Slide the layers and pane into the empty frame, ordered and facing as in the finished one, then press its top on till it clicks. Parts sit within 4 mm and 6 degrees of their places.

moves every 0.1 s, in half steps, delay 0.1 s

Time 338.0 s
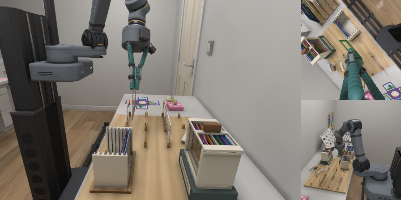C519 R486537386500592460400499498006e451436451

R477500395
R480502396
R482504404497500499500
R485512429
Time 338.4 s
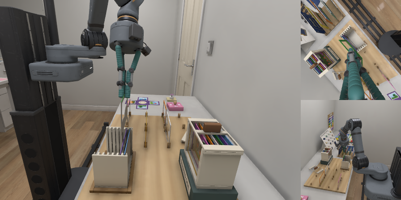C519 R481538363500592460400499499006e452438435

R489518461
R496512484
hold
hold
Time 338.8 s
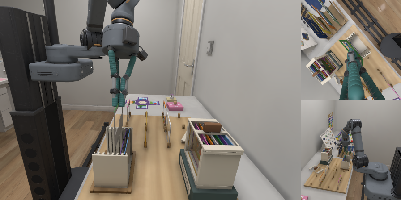C519 R480541355500591459400500499006e453441426

hold
hold
R500510500
R502520499497500499500
R502528499
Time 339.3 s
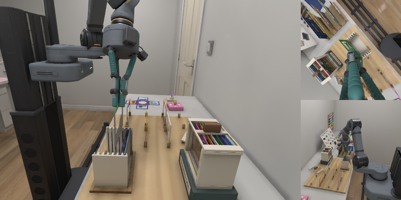C519 R480541355500591459400500498006e453441426

R501532502
R499546503
R500558500
R500570500
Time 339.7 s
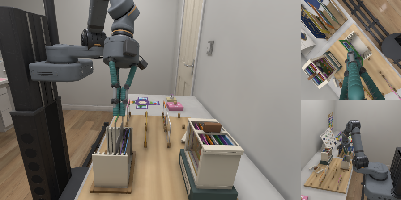C519 R480551355501591458400500499006e456446423

R500574500
R500558500
R500538500500500500510
R500518500
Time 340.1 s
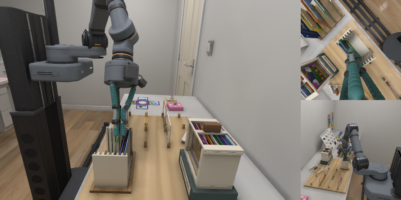C519 R480564355500591458400500499006e458454420

hold
hold
hold
R500500500
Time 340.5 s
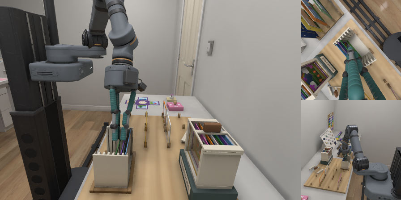C519 R480566355500591459400500499016e459455420

hold
hold
hold
R503476501500500500503
R508454507500500500540
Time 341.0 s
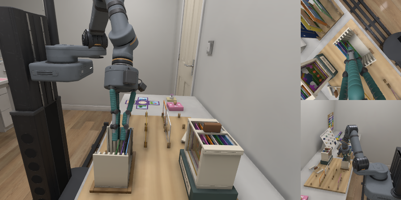C519 R480566355500591459400500499016e459455420

R528452531497500499500
R549466558
R564484575
R570498579
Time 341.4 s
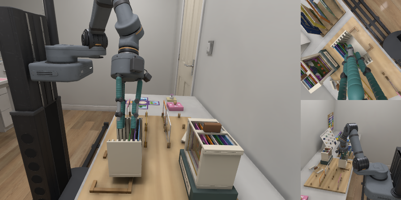C519 R485558362501591458400500499037e460450427

R570504579498500501500
R569504582
R570504583
R570504583
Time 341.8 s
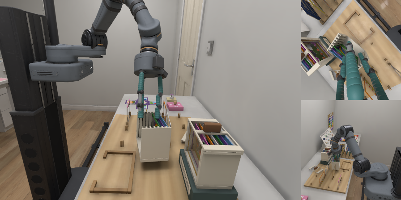C519 R501558379500590457400499499056e468452440

R567506581500500500500
R561504574
R549504558
R534502537500498500500
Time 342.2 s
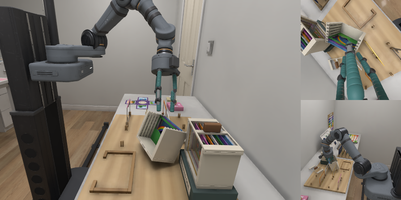C519 R515559396499590456400499499055e475455451

R515502517
hold
hold
hold
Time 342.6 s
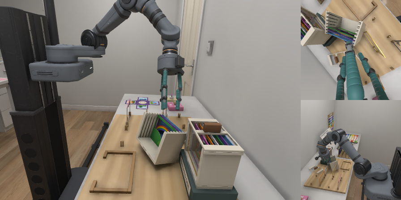C519 R520559402499590456400498498056e478457454

hold
hold
R502490499504508496484
R500480500511518490500
R496472497517526485500
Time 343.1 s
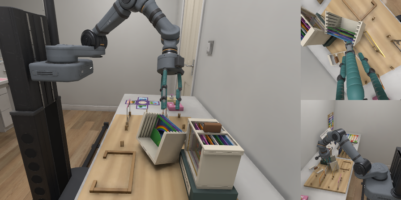C519 R520559402500590457400500500055e477456453

R491468495522534482500
R481472489524538481500
R473482482525540483500
R467494478526540485500
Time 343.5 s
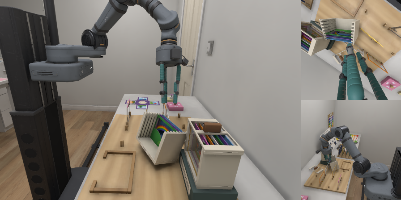C519 R518552401503596471404511525040e472451448

R466500477525540488500
R465504475526540489500
R466504477527540491500
R466504477528540493500
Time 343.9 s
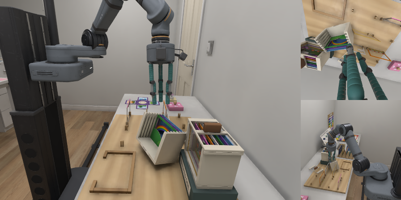C519 R511551396506599488418512556040e467449438

R466504477526540494500
R466504477525540497500
R468502480526536498500
R477502485520528499500
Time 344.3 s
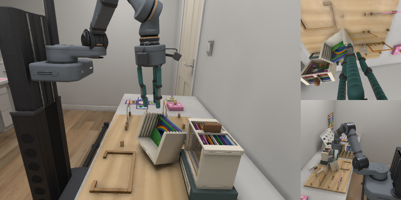C519 R503552391510599506440502580040e463450426

R486502489513518500500
R494500496
hold
hold
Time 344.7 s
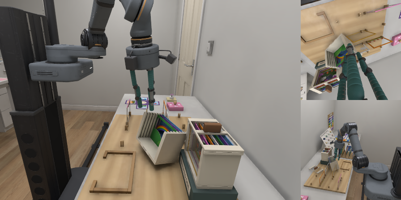C519 R500552388512598515452492587040e461451419

R500500500500502500500
hold
hold
R502516504
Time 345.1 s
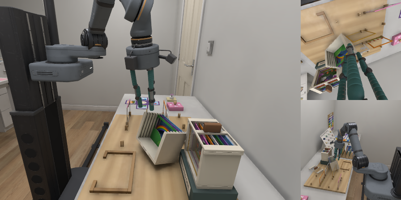C519 R500552388512598515453492588040e461451419

R505530506
R505534506
R505530506
R504528504
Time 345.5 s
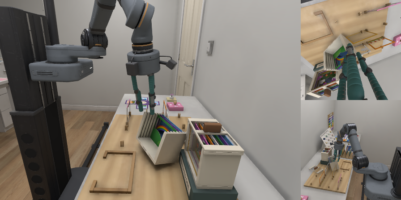C519 R501558389512598515453492588040e463454418

R502528504
R502526504
R504520503
R502512504
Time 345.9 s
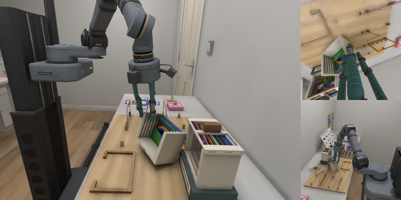C519 R501564390512598515453492588040e464456417

hold
hold
R500500500500500500477
hold
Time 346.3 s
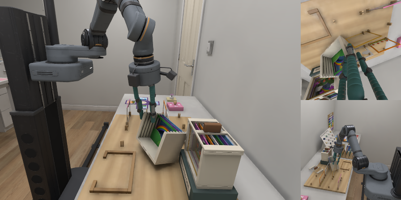C519 R502565391512598515453492588040e465457417

hold
hold
hold
hold
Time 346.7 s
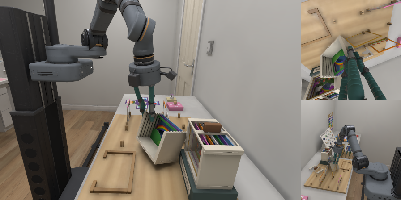C519 R502565391512598515453492588023e465457417

hold
R498498501500500500494
hold
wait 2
R494490496
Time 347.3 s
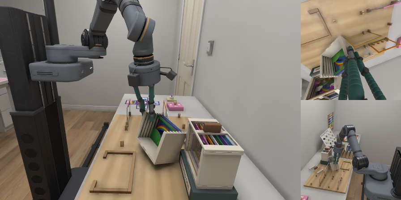C519 R502565390512598515453493588022e465457417

R488482493
R483478488
R482478487
R479480479
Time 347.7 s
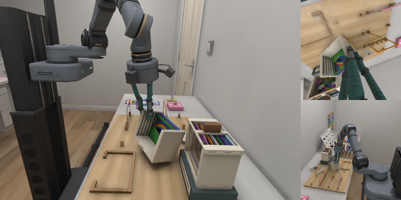C519 R499562389512598515453492588022e463455417

R476482474
R476486474
R480490478
R490494489
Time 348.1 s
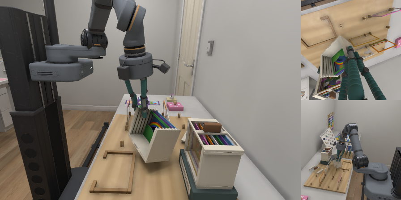C519 R494559384512598515453492588022e460453415

hold
hold
hold
hold
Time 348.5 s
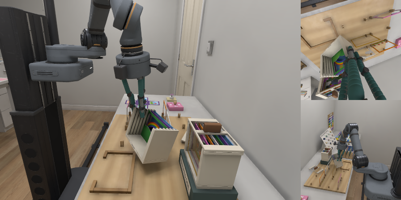C519 R493558383512598515453492588022e459453414

R494500492498506496500
R487500487496512493500
R480502481496520488500
R473504478498524487500
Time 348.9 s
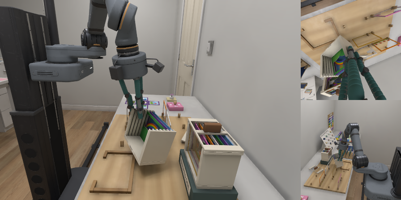C519 R491559380518598512460496592022e455452414

R471508477497526486500
R471510478497526486500
R471512481498526487500
R471514483500524487500
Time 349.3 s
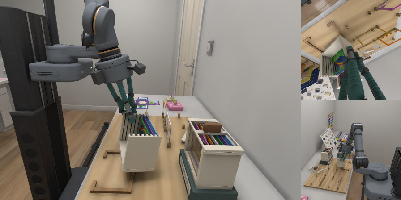C519 R485561376529595508477499597022e450452413

R471518486499524485500
R473518486500524487500
R478514491499518489500
R487508495499510494500
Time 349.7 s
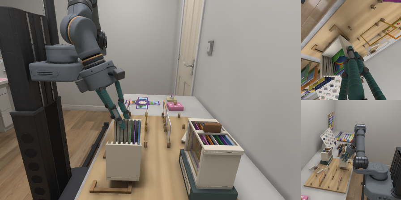C519 R479565373540592502495500600022e443453411

R495504498501506497500
R497500499500502500500
hold
hold
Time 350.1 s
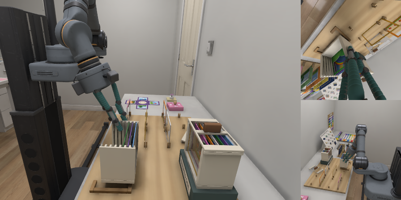C519 R478566372541591501499500600022e440454411

R500498500
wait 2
R491504500500500496500
R480508501
R476508501502500495500
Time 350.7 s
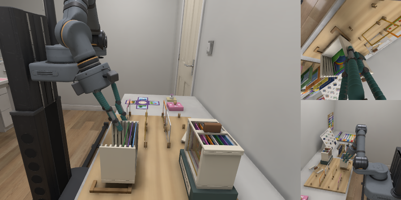C519 R478566372542591501498500600022e440455410

R479510502
R487512500
R495512498500500500500
R496506496
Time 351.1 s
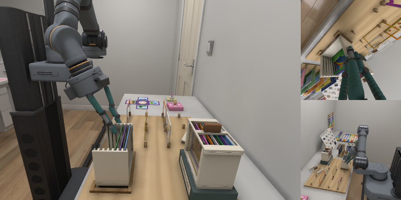C519 R473569373544590502498498600022e437457408

R495502494
R498504496497500504500
R503506501496500504500
R504508503496500504500
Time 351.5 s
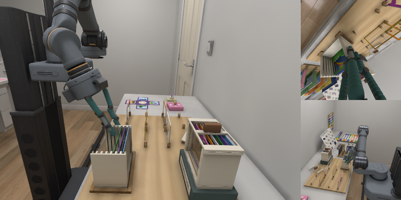C519 R473570372544590502498498600022e437458407

R504510503497500504500
hold
hold
hold
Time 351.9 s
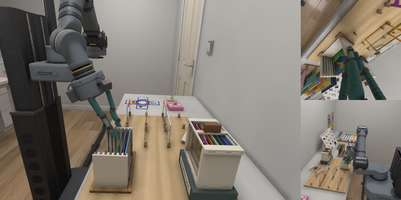C519 R473572372541591501498500600022e438458408

hold
hold
R500502500500498500516
hold
hold
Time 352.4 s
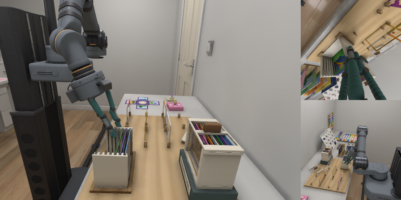C519 R473572372541591501498500600024e438458407

hold
hold
hold
R497490499
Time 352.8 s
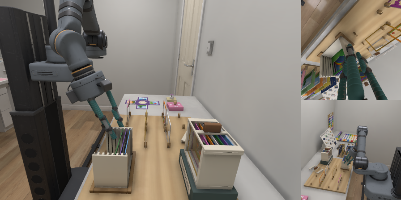C519 R473572372541591501497500600038e438458407

R491474500
R489456501
R489442501
R498434505498498501519
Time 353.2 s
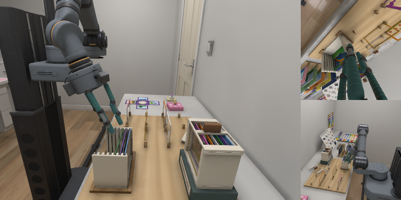C519 R472565372541591500498500600038e437454410

R510428511495492503500
R523440515486482507500
R537470520476470510500
R544492525470462512500
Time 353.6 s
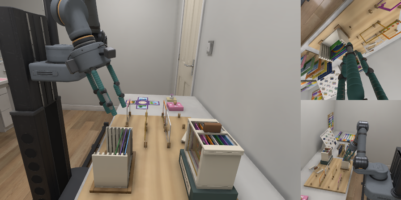C519 R474551375538592496488509599053e438445420

R546498524470460515500
R545500523470458517500
R543502523474458520500
R543502523474460520500
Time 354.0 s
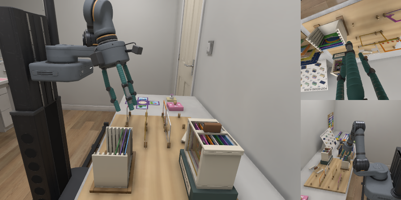C519 R484551380530594486456526586057e444443430

R543500523474460520500
R544500525475458521500
R544500525476458523500
R544500525477460525500
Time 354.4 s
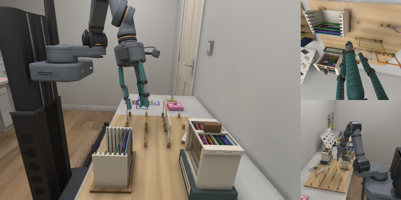C519 R493552386520595476427531561057e452442438

R544500525479460526500
R543500523480460528500
R542500522481460529500
R543502523482460531500
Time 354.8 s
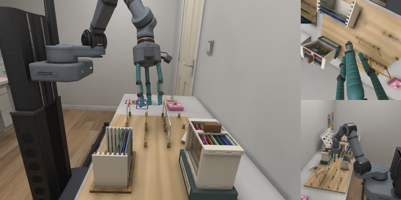C519 R503552391510593466407521531057e460445446

R541506524482460531500
R545514527486466527500
R553524534491476518500
R550528533495486509500
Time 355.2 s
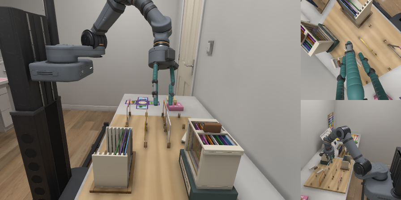C519 R513554397501590457400502502057e470451451

R539526525
R523518515500500500500
R508508507
hold
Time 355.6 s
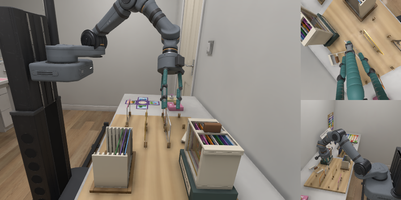C519 R520559402500590456400499499057e477457454

hold
R500500500
hold
hold
R500520500500500500476
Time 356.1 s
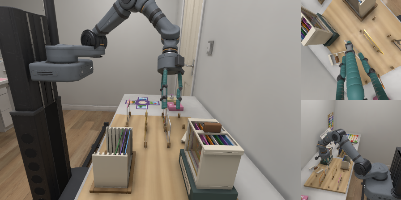C519 R520559402500590456400499499057e477457454

R499540498
R500552500500498500500
R500552500500498500460
R500536500500500500460
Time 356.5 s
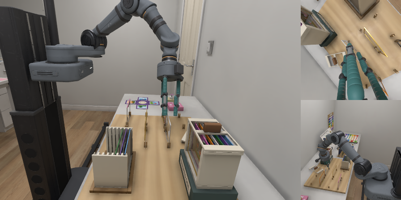C519 R520568402500590456400499498038e480461453

R500518500500500500467
R500506500
hold
hold
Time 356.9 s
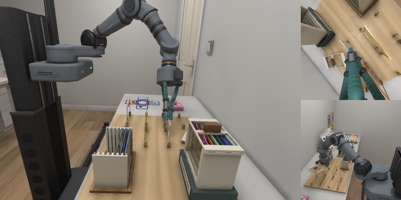C519 R520571402500590456400499498008e481465453

R500480500
R500456500
R500432500
R497418499
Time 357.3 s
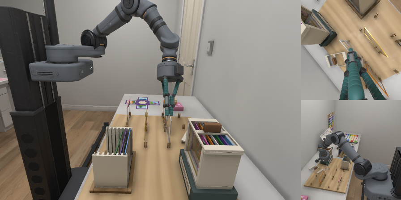C519 R520565402500590456400499498006e480461453

R492406493
R484400481
R465412461
R447434443
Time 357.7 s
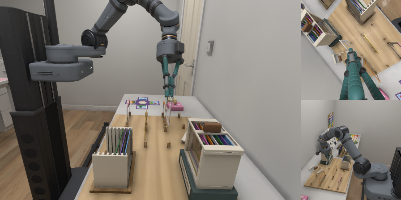C519 R518544399501590456400500497006e472450454

R433462428
R427486420
R425498417498502501500
R424502419
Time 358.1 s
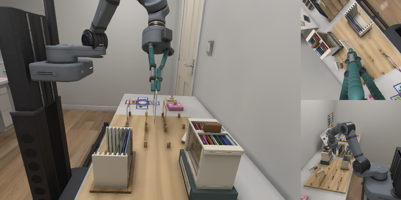C519 R503537383500590456400499498006e462443448

R424502419
R424502419
R428504422
R431506429
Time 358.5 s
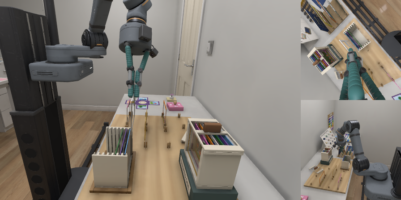C519 R486538365500590456400499498006e455441439

R449514447
R471520468
R487514487497500499500
hold
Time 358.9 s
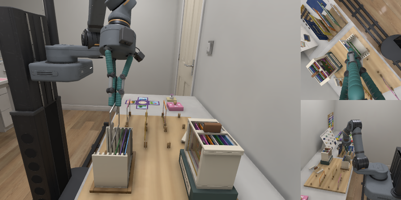C519 R477541355500590456400500498006e452441430

R501498502500500500500
hold
hold
hold
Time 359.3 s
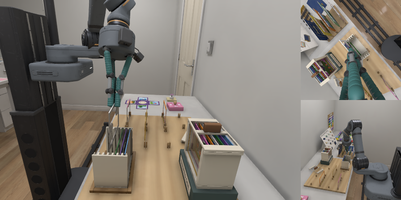C519 R477541355501590456400500498006e451441430

hold
R499506498501500497500
R500512496
R498522496501500497500
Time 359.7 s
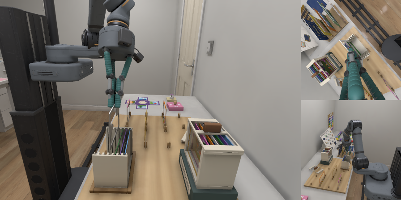C519 R477542355502590456400501499006e451442429

R500532500
R501548502
R501560502
R500572500
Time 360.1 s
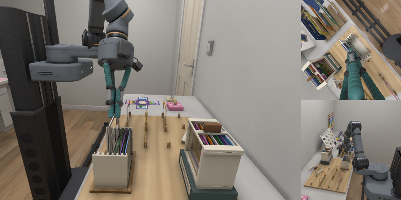C519 R477551355502590456400502499006e453445427

R500574500
R500560500
R500538500500500500510
R501518502
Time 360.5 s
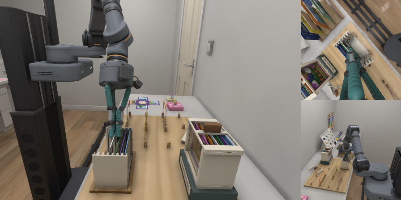C519 R477565355502590456400502499006e455455423

R501506502
hold
R500500500500500500508
R497498499
